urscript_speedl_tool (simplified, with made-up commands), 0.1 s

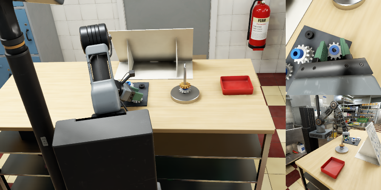R -96 864 1239, 74 57 37, 44 1 -90, 37. Base. Camera 1747, -5 57 82, 100 8 0

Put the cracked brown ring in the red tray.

speedl(in_tool([0.050, 0.003, -0.031, 0.00, 0.00, 0.00]), a=5)
rq_move(155)
set_base([0.000, 0.000, 0.00])
